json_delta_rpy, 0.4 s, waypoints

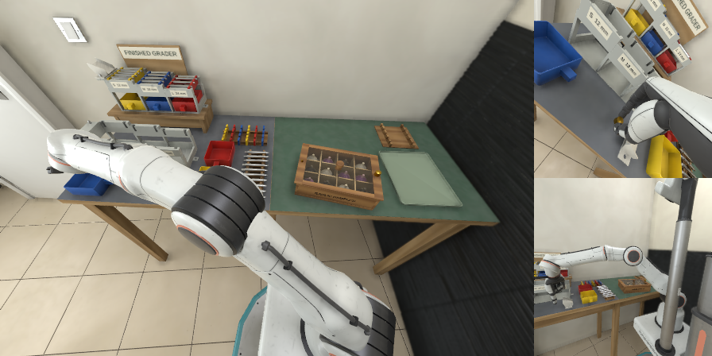R 398 666 50, 1 -12 -99, 97 25 -2, 2, tips 22 51 176, 22 86 178, 10 62 91, -14 58 81, -31 58 73. Base. Camera 16 172 614, 63 10 -77, 16 -99 0

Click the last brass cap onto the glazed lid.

{"arm": {"position": {"x": 4.7, "y": -15.2, "z": 72.9}, "rotation": {"roll": -0.1, "pitch": 0.1, "yaw": 0.0}, "grip": 0.00, "thumb": {"thumb_x": 1.5, "thumb_y": 13.3, "thumb_z": -4.0}, "index": {"index_x": 1.8, "index_y": -13.8, "index_z": -4.2}, "middle": {"middle_x": 0.0, "middle_y": 1.4, "middle_z": -2.2}, "ring": {"ring_x": 0.1, "ring_y": 2.0, "ring_z": -0.8}, "little": {"little_x": 0.1, "little_y": 0.9, "little_z": -0.8}}, "base": {"forward": 0.0, "left": 0.1, "turn_left": 0.0}}
